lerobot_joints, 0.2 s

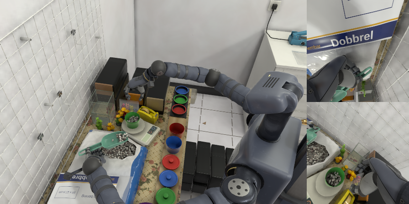R joints 82 30 -65 80 63 -72 26, 678 -113 188, 4 4 -100, 93 37 5, 44, tips 15 18 124, 24 76 125, 6 76 125, -10 40 66, -22 39 60. L joints 81 51 -90 80 -73 39 -14, 707 225 98, 78 -61 -13, 22 7 97, 0, tips 15 -38 124, 19 -52 125, 4 -50 126, -13 -48 121, -27 -48 109. Torso joints 510. Base. Camera 125 691 1044, 36 -65 -67, -86 -50 3
{"right_j1.pos": 82.1, "right_j2.pos": 30.0, "right_j3.pos": -65.1, "right_j4.pos": 80.4, "right_j5.pos": 63.3, "right_j6.pos": -72.4, "right_j7.pos": 25.6, "right_grip.pos": 45, "right_thumb_x.pos": 15.1, "right_thumb_y.pos": 17.8, "right_thumb_z.pos": 124.1, "right_index_x.pos": 23.5, "right_index_y.pos": 76.2, "right_index_z.pos": 125.2, "right_middle_x.pos": 6.4, "right_middle_y.pos": 76.5, "right_middle_z.pos": 124.7, "right_ring_x.pos": -10.0, "right_ring_y.pos": 40.3, "right_ring_z.pos": 66.4, "right_little_x.pos": -21.7, "right_little_y.pos": 39.3, "right_little_z.pos": 60.0, "left_j1.pos": 81.1, "left_j2.pos": 51.0, "left_j3.pos": -90.5, "left_j4.pos": 79.5, "left_j5.pos": -73.4, "left_j6.pos": 38.8, "left_j7.pos": -14.4, "left_grip.pos": 0, "left_thumb_x.pos": 15.1, "left_thumb_y.pos": -38.0, "left_thumb_z.pos": 124.2, "left_index_x.pos": 19.0, "left_index_y.pos": -52.3, "left_index_z.pos": 125.0, "left_middle_x.pos": 3.8, "left_middle_y.pos": -50.5, "left_middle_z.pos": 125.8, "left_ring_x.pos": -13.0, "left_ring_y.pos": -47.8, "left_ring_z.pos": 120.7, "left_little_x.pos": -27.3, "left_little_y.pos": -48.3, "left_little_z.pos": 109.0, "t1.pos": 510.0, "forward.pos": 0.0, "left.pos": 0.0, "turn_left.pos": 0.0}

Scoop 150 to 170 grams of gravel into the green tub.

{"right_j1.pos": 82.1, "right_j2.pos": 30.1, "right_j3.pos": -65.1, "right_j4.pos": 80.4, "right_j5.pos": 63.3, "right_j6.pos": -72.4, "right_j7.pos": 25.6, "right_grip.pos": 46, "right_thumb_x.pos": 15.2, "right_thumb_y.pos": 17.4, "right_thumb_z.pos": 124.1, "right_index_x.pos": 23.5, "right_index_y.pos": 76.3, "right_index_z.pos": 125.1, "right_middle_x.pos": 6.4, "right_middle_y.pos": 76.6, "right_middle_z.pos": 124.8, "right_ring_x.pos": -10.1, "right_ring_y.pos": 40.3, "right_ring_z.pos": 66.5, "right_little_x.pos": -21.5, "right_little_y.pos": 39.3, "right_little_z.pos": 60.1, "left_j1.pos": 80.3, "left_j2.pos": 51.6, "left_j3.pos": -88.1, "left_j4.pos": 79.1, "left_j5.pos": -66.5, "left_j6.pos": 42.6, "left_j7.pos": -12.3, "left_grip.pos": 0, "left_thumb_x.pos": 15.4, "left_thumb_y.pos": -67.4, "left_thumb_z.pos": 110.3, "left_index_x.pos": 19.4, "left_index_y.pos": -35.1, "left_index_z.pos": 116.4, "left_middle_x.pos": 4.1, "left_middle_y.pos": -43.9, "left_middle_z.pos": 122.4, "left_ring_x.pos": -10.7, "left_ring_y.pos": -39.9, "left_ring_z.pos": 117.0, "left_little_x.pos": -27.2, "left_little_y.pos": -48.2, "left_little_z.pos": 108.9, "t1.pos": 510.0, "forward.pos": 0.0, "left.pos": 0.0, "turn_left.pos": 0.0}
